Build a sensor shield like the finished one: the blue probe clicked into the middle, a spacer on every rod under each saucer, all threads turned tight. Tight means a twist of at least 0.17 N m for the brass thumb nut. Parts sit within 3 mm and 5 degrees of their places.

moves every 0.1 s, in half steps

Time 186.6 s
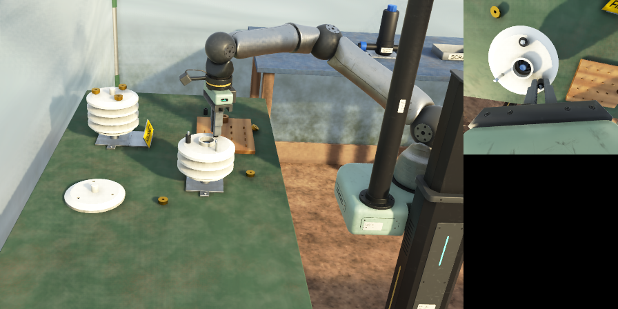C528 R502659582500600500470500595013e577608633

hold
hold
R500500500500500500513
hold
hold
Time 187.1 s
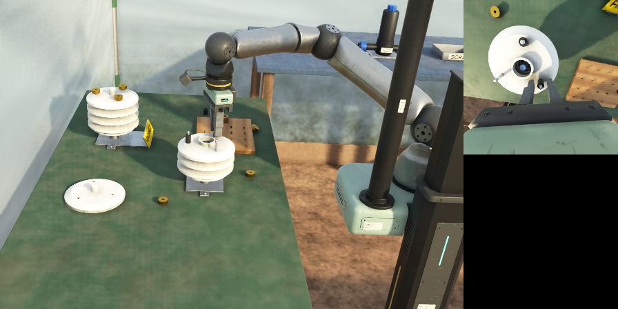C528 R502659582500600500470500595026e577608632

hold
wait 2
R500480500
R499456505
R496444525501504502500e512478500
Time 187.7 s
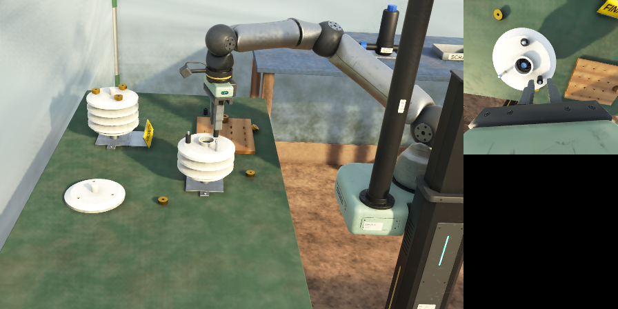C528 R502653583500600500470500595026e577605632

R495448551499508503500e519484512
R493474580498512504500e529496530
R492506602499516505500e535508540
R489528613499518505500e535518545
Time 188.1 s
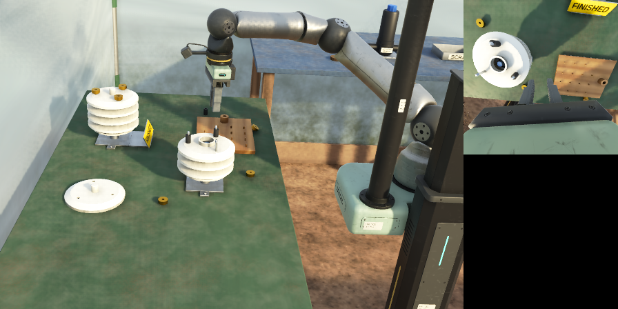C528 R500649598497600499479500598026e583604637

R490536612499518505500e532524544
R489538610500520507500e532524539
R489538610500522507500e530526536
R489538610501522506500e524526530
